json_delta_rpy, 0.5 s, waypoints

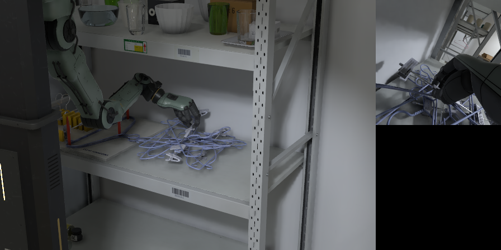R 725 -136 87, 23 -34 -91, -2 -94 35, 3, tips 20 46 148, 31 68 149, 8 68 149, -14 52 68. Base. Camera -1274 -1101 901, 84 41 -35, 44 -90 -1

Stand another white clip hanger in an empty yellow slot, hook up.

{"arm": {"position": {"x": -3.5, "y": -51.1, "z": 23.6}, "rotation": {"roll": 17.3, "pitch": -2.4, "yaw": -15.7}, "grip": 0.00, "thumb": {"thumb_x": 2.8, "thumb_y": 22.9, "thumb_z": -9.0}, "index": {"index_x": -2.1, "index_y": -10.9, "index_z": -4.0}, "middle": {"middle_x": -0.8, "middle_y": -10.8, "middle_z": -5.4}, "ring": {"ring_x": 0.1, "ring_y": -0.8, "ring_z": 0.5}}}
